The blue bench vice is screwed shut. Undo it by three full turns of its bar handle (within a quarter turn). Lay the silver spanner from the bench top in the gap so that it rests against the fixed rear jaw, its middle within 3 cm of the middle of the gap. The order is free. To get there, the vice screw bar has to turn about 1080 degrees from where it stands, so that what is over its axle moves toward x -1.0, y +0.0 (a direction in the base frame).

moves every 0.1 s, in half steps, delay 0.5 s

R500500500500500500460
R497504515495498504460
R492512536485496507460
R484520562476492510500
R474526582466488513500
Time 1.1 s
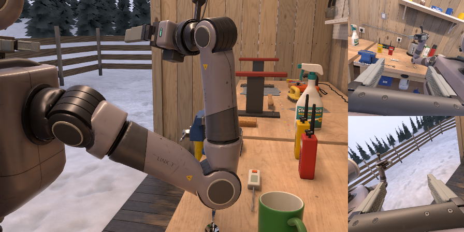C514 R484503448437507577576527560094e521571407 L396506495595506468469491405094e311566498

R465534595459488513460
R456540598457490509460
R452542589461492504466
R454542576466496500500e520436517
R454542566470498498500e504470561
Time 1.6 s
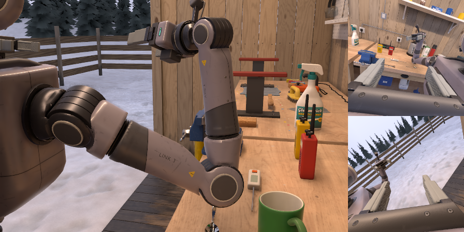C514 R482505456434511574572536559074e521570406 L396506495595506468469491405094e311566498

R444548566466498493500e492488595
R432558569462500488500e481486614
R427570569461502480500
R428578564462504474500
R433586558464508468500
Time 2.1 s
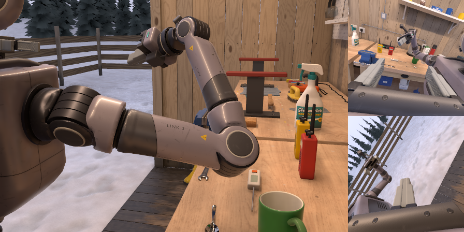C514 R469516481426534559564561546000e528554405 L396506495595506468469491405094e311566498

R442594552466512461500
R458600546471516455500
R473600542476520451500
R492596536480522449500
R511588532485522448500
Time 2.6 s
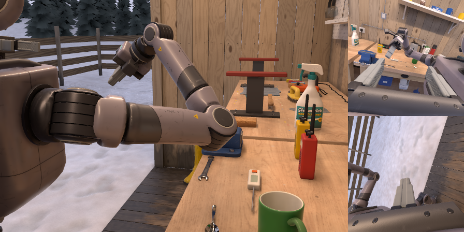C514 R452534499435563542575562523000e522550433 L396506495595507468469491405094e311566498

R531578529491524447500
R548568526496524446500e478470524
R562554526502524445500e486458517
R575540526506524446500e488452514
R584528522510524448500e493452507
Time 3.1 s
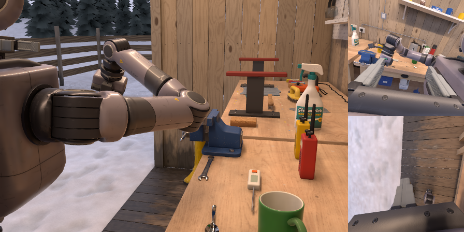C514 R444558510470590532595532499000e509545454 L396506495595507468469491405094e311566498

R594514522511522449500e491454506
R603498521512522448500e494448501
R607484519515522447500e496458499
R605472517517520451500e493458500
R600470514516518453500e491456499
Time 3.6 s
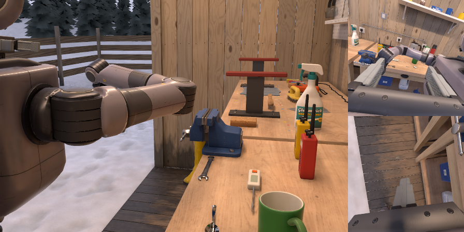C514 R459576518529591530594479474000e502537460 L396506495595506468469491405094e311566498

R582470511515514461500e491462499
R559478507511510471500e493478500
R534486504506506485500e494488501
R512494501502502494500e497494500
hold
